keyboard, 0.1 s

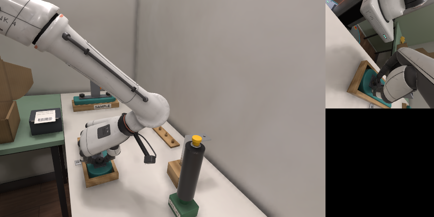R -171 434 510, -16 86 49, -95 0 -31, 11, tips 21 43 177, 22 90 178, 8 62 105, -14 57 94, -30 55 84. Base. Camera 494, 4 40 91, 99 -10 0

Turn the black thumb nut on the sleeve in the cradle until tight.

> a1 e5 x11 thumb 1 8 -3 index 2 -8 -3 middle 0 0 -1 little 1 0 -1
